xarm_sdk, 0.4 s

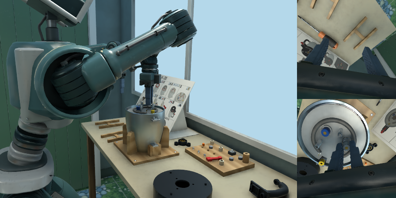R 391 48 983, 0 0 -100, 71 71 0, 14. L 346 333 986, 0 0 -100, -50 87 0, 72. Base. Camera -63 -829 1207, 45 87 -21, 89 -46 1
right.set_servo_cartesian([391.4, 47.7, 982.6, 180.0, 0.1, 135.1])
right.set_gripper_position(111)
left.set_servo_cartesian([345.9, 332.8, 986.2, 179.8, 0.0, -150.2])
left.set_gripper_position(558)
base.move(0.0, 0.0, 0.0)

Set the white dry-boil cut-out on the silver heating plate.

right.set_servo_cartesian([393.0, 48.0, 973.5, 180.0, 0.1, 134.6])
right.set_gripper_position(80)
base.move(-0.2, -0.1, 0.0)
